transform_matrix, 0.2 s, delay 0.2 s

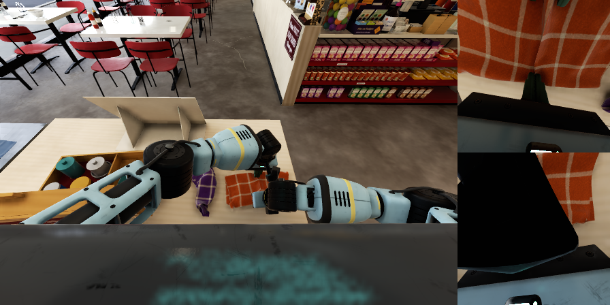R 353 -130 25, 34 3 -94, 7 -100 0, 22. L 472 -120 16, 7 0 -100, 1 100 0, 2. Base. Head 0 52. Camera 107 0 623, 62 0 -78, 0 -100 0
right matrix: 0.939 0.070 0.337 0.353 0.065 -0.998 0.026 -0.130 0.338 -0.002 -0.941 0.025; gripper: 0.022
left matrix: -0.998 0.010 0.069 0.472 0.011 1.000 0.003 -0.120 -0.069 0.004 -0.998 0.016; gripper: 0.002
base: 0.000 0.000 0.000
head: -0.002 0.899

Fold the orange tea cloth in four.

right matrix: 0.939 0.071 0.337 0.351 0.067 -0.997 0.026 -0.131 0.338 -0.002 -0.941 0.016; gripper: 0.019
left matrix: -0.998 0.011 0.069 0.472 0.011 1.000 0.003 -0.120 -0.069 0.004 -0.998 0.016; gripper: 0.000
head: -0.004 0.899
